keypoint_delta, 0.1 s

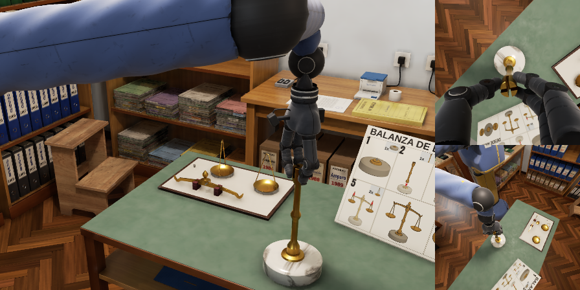R 191 542 1035, 1 100 -3, -26 3 97, 18, tips 0 -21 176, 15 19 177, -15 19 176. Base. Camera 1670, 0 41 91, 100 0 0

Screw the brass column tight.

R498500499487500514513499486t500516493i500488496m500489496 B500500500
